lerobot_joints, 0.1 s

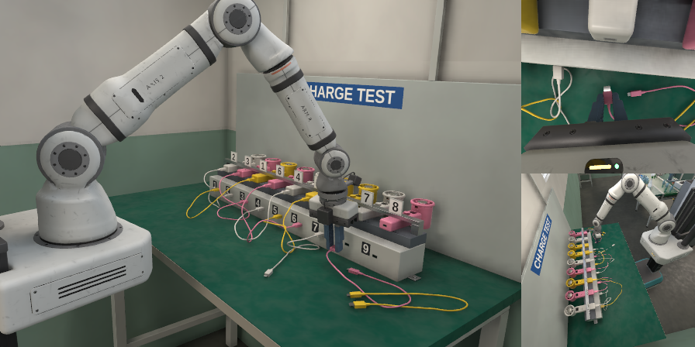R joints 31 45 102 12 25 -42, 564 -278 52, 17 0 -99, 0 -100 0, 15. Torso joints 533. Base. Camera -308 -822 472, 72 66 -23, 68 -73 2
{"j1.pos": 30.9, "j2.pos": 44.8, "j3.pos": 101.9, "j4.pos": 12.0, "j5.pos": 25.5, "j6.pos": -41.5, "grip.pos": 13, "t1.pos": 533.4, "forward.pos": 0.0, "left.pos": 0.0, "turn_left.pos": 0.0}

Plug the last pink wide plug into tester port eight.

{"j1.pos": 29.5, "j2.pos": 45.7, "j3.pos": 100.1, "j4.pos": 8.4, "j5.pos": 25.3, "j6.pos": -28.8, "grip.pos": 0, "t1.pos": 533.4, "forward.pos": 0.1, "left.pos": 0.0, "turn_left.pos": 0.0}
